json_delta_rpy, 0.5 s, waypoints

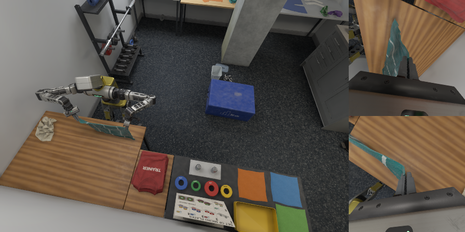R 374 -100 1114, 34 28 -90, 71 -71 5, 3. L 374 361 1113, 35 -27 -90, 94 11 33, 3. Base. Camera 859 855 2361, -48 -6 -87, -17 98 2

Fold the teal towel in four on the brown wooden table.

{"right": {"position": {"x": 41.1, "y": -3.0, "z": -40.0}, "rotation": {"roll": -0.6, "pitch": -0.3, "yaw": 0.8}, "grip": 0.01}, "left": {"position": {"x": 51.0, "y": -1.3, "z": -30.0}, "rotation": {"roll": 0.2, "pitch": 0.0, "yaw": -0.2}, "grip": 0.00}, "base": {"forward": -0.5, "left": 0.0, "turn_left": 0.0}}
